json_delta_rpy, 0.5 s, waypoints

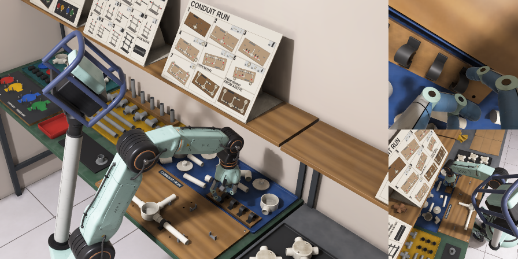R 496 81 42, 1 0 -100, -40 92 -1, 42, tips 0 27 108, 26 15 147, -26 15 147. Base. Camera -88 -1115 1294, 29 76 -58, 93 -36 0

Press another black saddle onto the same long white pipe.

{"arm": {"position": {"x": -0.7, "y": 0.6, "z": -6.3}, "rotation": {"roll": 0.1, "pitch": -0.1, "yaw": 0.0}, "grip": 0.22, "thumb": {"thumb_x": 0.0, "thumb_y": 0.4, "thumb_z": -0.4}, "index": {"index_x": -8.5, "index_y": -4.5, "index_z": 0.5}, "middle": {"middle_x": 8.5, "middle_y": -5.0, "middle_z": 0.5}}, "base": {"forward": 0.0, "left": -0.1, "turn_left": 0.0}}
